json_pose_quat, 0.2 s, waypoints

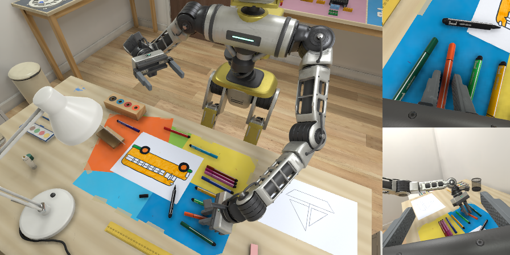R 344 -170 326, 46 88 -11, 89 -46 6, 110. L 580 83 17, 11 -56 -82, -98 -19 0, 21. Base. Camera 840 168 777, -59 -29 -75, -44 90 -1
{"right": {"position": [0.344, -0.170, 0.326], "rotation": [0.326, -0.627, -0.406, -0.580], "gripper": 0.110}, "left": {"position": [0.580, 0.083, 0.017], "rotation": [0.191, 0.737, -0.606, 0.230], "gripper": 0.021}, "base": [0.000, 0.000, 0.000]}

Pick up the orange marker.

{"left": {"position": [0.580, 0.083, 0.016], "rotation": [0.192, 0.734, -0.609, 0.230], "gripper": 0.000}}
